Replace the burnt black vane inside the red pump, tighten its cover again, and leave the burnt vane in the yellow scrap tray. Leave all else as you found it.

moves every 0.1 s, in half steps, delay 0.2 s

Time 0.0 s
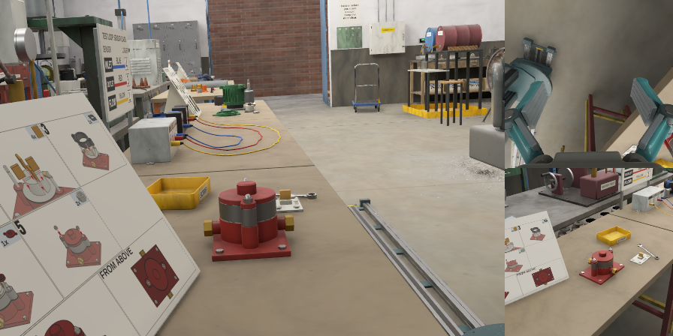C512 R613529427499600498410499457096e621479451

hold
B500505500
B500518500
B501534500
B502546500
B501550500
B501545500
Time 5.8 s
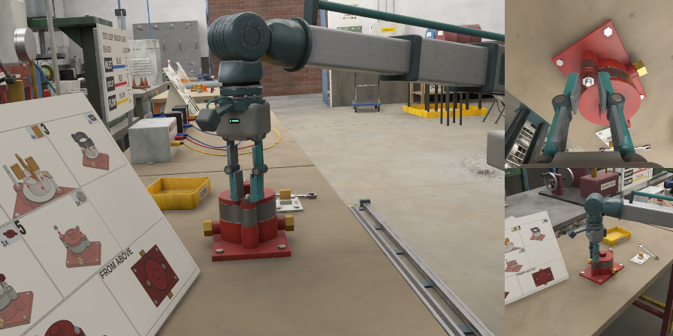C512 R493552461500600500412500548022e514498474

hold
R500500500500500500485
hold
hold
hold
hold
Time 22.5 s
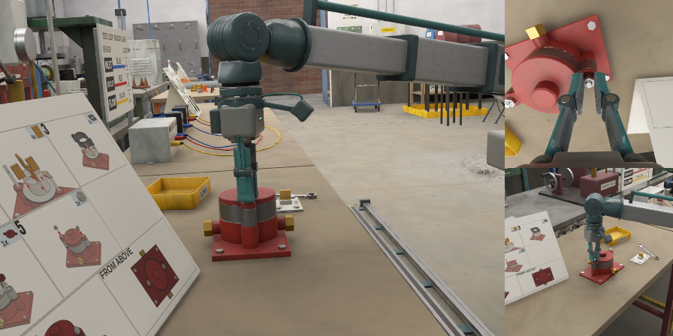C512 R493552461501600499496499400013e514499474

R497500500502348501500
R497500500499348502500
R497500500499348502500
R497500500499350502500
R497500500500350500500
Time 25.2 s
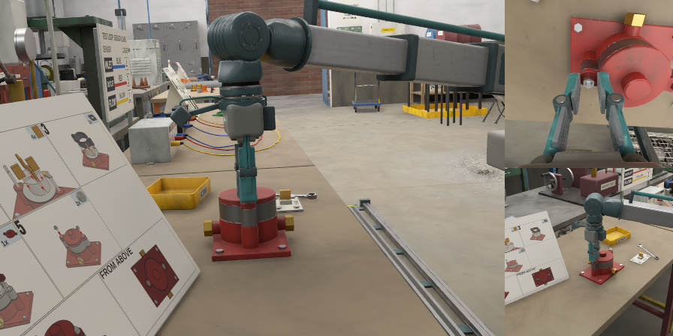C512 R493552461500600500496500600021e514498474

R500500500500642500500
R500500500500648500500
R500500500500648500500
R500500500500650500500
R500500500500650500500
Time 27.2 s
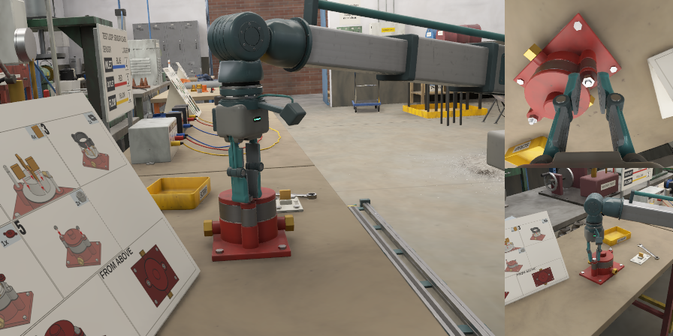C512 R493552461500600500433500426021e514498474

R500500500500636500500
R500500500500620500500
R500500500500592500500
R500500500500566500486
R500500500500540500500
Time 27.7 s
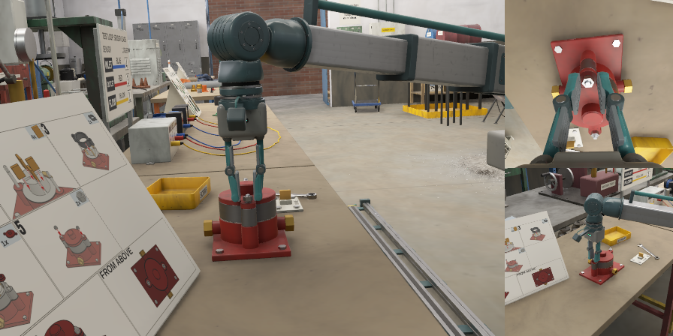C512 R493552461500600500401500511021e514498474

R500500500500522500500
hold
hold
hold
hold
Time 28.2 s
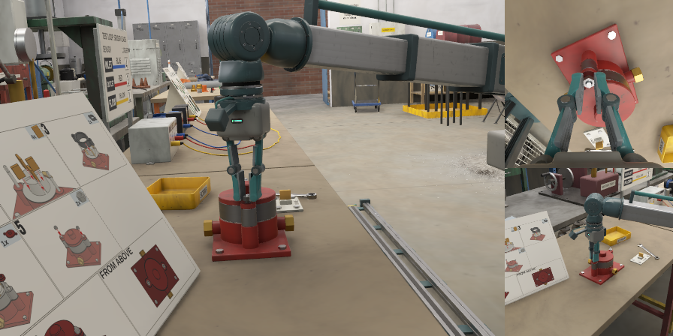C512 R493552461500600500406500535013e514499474

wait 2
R499498502500468500500
R499498502500434500500
R499498502500396500500
R499498502500372500500
R499498502500358500500
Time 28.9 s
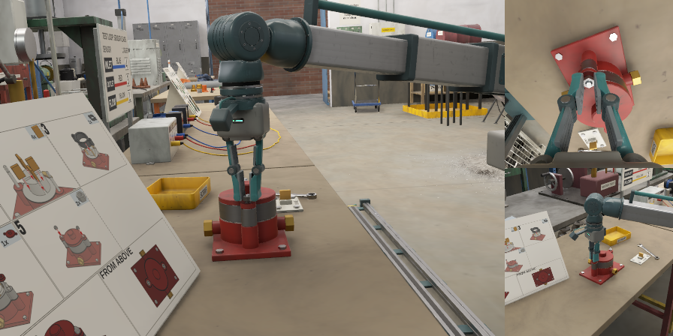C512 R493552461500600500401500516013e514498474

R499498502500352500500
R499498502499348502500
R499498502499348502500
R497498500500348500500
R497498500502348501500
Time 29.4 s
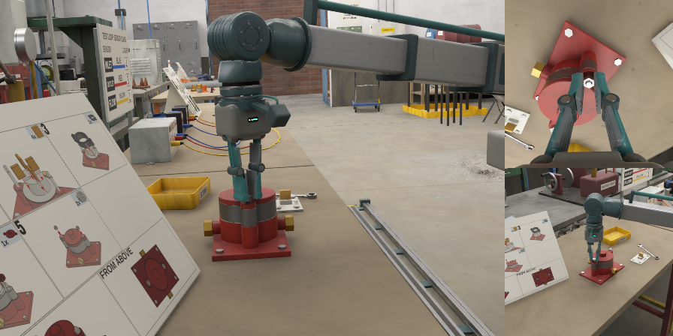C512 R493552461500600499431500428013e514498474

R497498500502348501500
R497498500500348503500
R497498500500348500500
R497498500500348500500
R497498500500348500500
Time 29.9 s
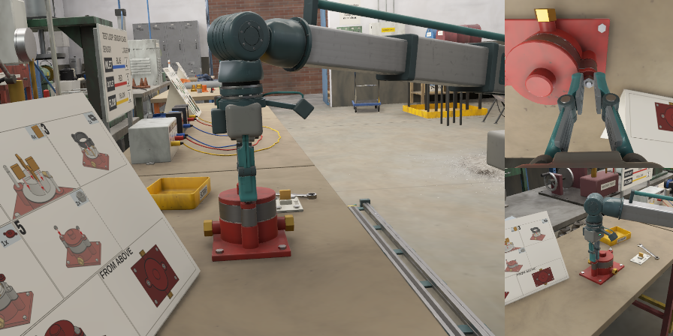C512 R493552461500600500527500404013e514498474

R497498500499350502500
R497498500499350502500
R497498500499348502500
R498498499500348500500
R498498499502348501500
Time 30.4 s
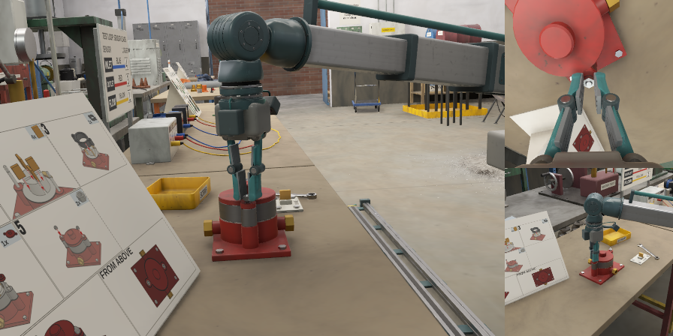C512 R493552461500600500593500463013e514498474

R498498499502348501500
R498498499499348502500
R498498499499348502500
R497498500500352500500
R500498500500364500500
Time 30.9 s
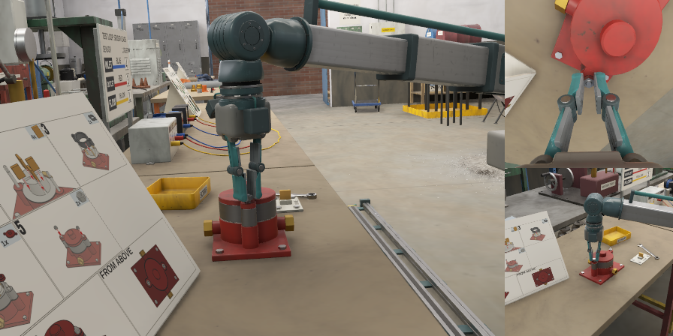C512 R493552461500600500572500569013e514498474

R500498500500380500500
R500498500500408500500
R500498500500434500510
R500498500500460500509
R500498500500478500500
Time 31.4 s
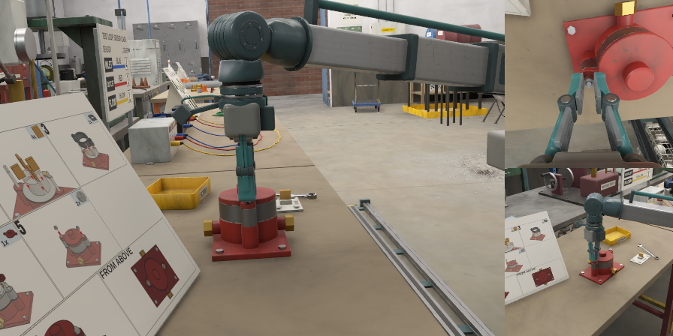C512 R493552461500600500496500600013e514498474

hold
hold
hold
hold
hold
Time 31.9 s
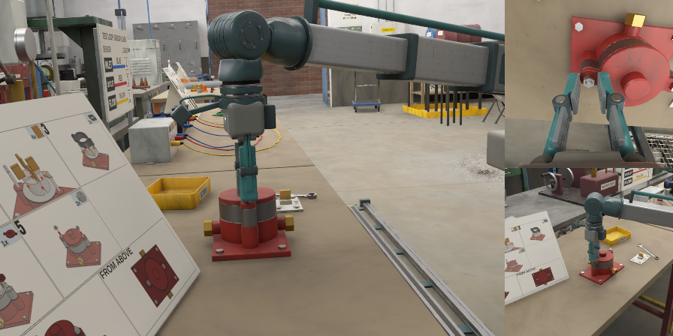C512 R493551461500600500483500599022e514498474

hold
R500500500500532500500
R499500502500566500500
R499500502500604500500
R500500500500626500500
R500500500500640500500
R500500500500646500500
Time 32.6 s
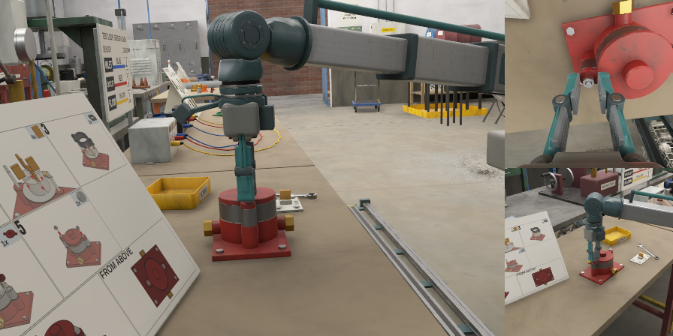C512 R493551461500600500519500598022e514498474

R500500500500650500500
R500500500500650500500
R500500500500650500500
R500500500500650500500
R500500500500650500500
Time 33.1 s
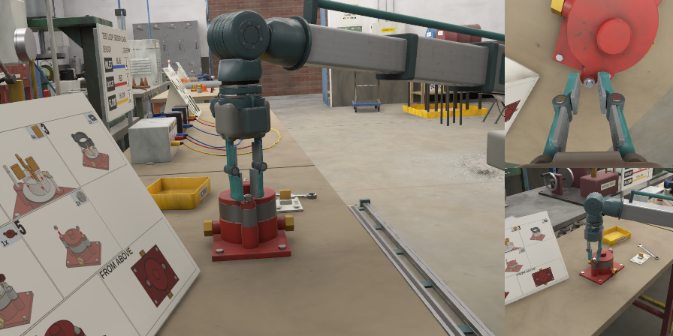C512 R493551461500600500593500536022e514498474

R500500500500650500500
R500500500500650500500
R500500500500650500500
R500500500500650500500
R500500500500650500500
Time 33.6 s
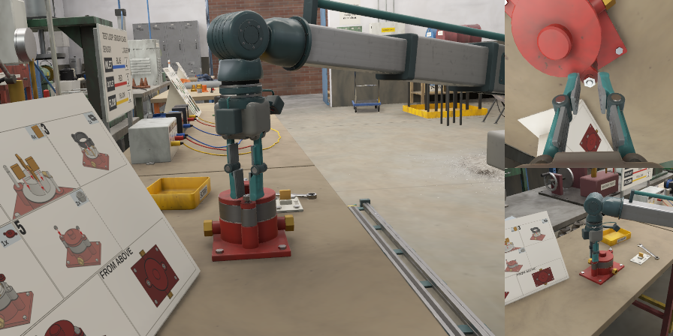C512 R493551461500600500572500431022e514498474

R500500500500650500500
R500500500500650500500
R500500500500650500500
R500500500499650502500
R500500500499650502500
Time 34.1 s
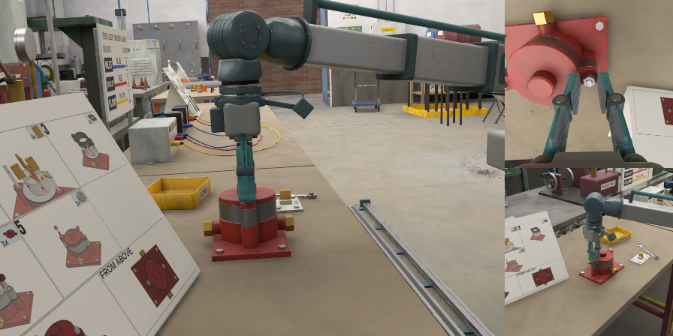C512 R493551461500600500478500403022e514498474

R500500500499650502500
R500500500498650499500
R500500500498648499500
R500500500498636499500
R500500500500620500500
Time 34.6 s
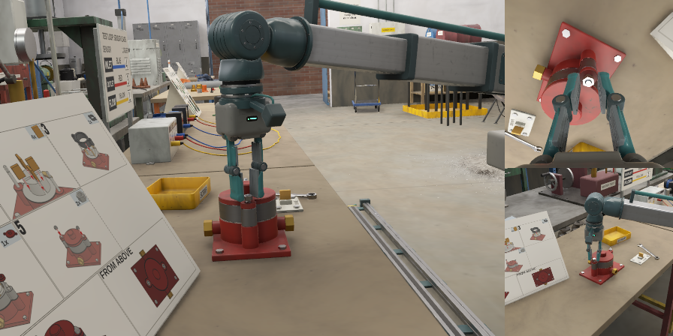C512 R493552461500600499405500469022e514498474

R500500500500592500500
R500500500500566500486
R500500500500540500500
R500500500500522500500
hold
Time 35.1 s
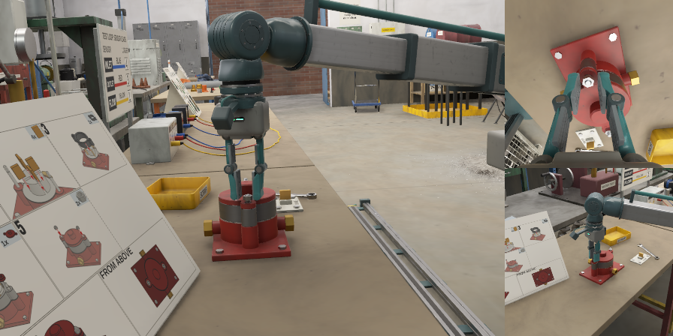C512 R493552461500600499404500528021e514498474

hold
hold
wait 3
R498500499500466500500
R497500500500430500500
R497500500500392500500
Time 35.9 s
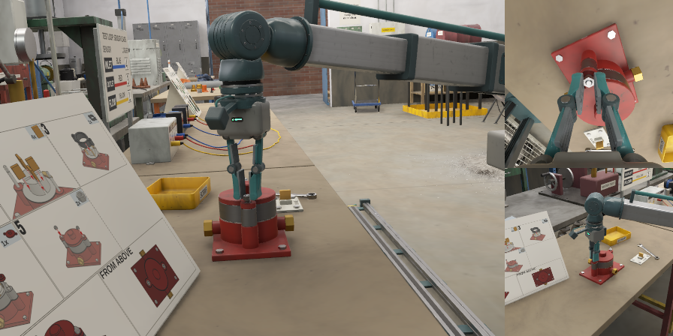C512 R493552461500600500406500534013e514498474

R497500500500366500500
R497500500499352502500
R498500499499346502500
R498500499499344502500
R498500499502342501500
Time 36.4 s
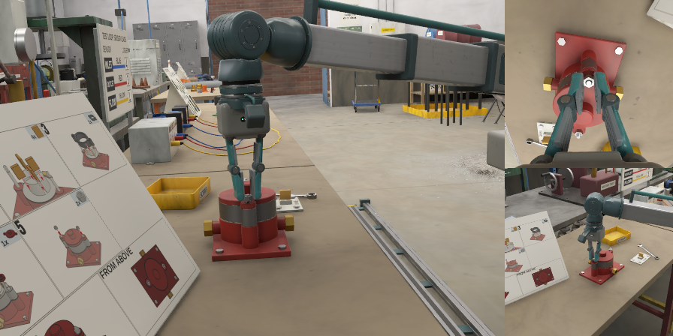C512 R493551461500600499409500458013e514498474

R498500499502342501500
R497500500502342501500
R499500502500342500500
R499500502500342500500
R499500502500342500500
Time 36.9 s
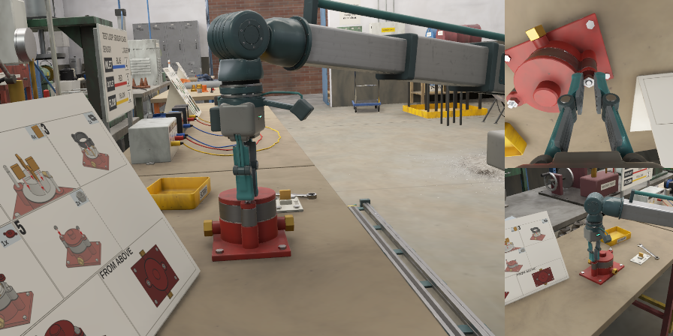C512 R493551461500600500493500400013e514498474

R500500500500342500500
R500500500500342500500
R500500500500344500500
R499500502499344502500
R499500502499344502500
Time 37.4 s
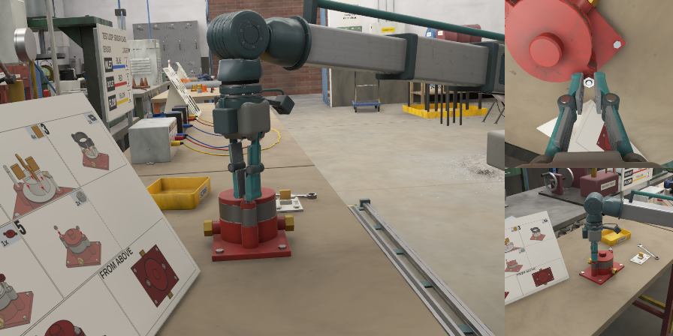C512 R493551461501600500579500439013e514498474

R499500502499344502500
R499500502502346501500
R497500500502358501500
R497500500502374501500
R500500500500402500500
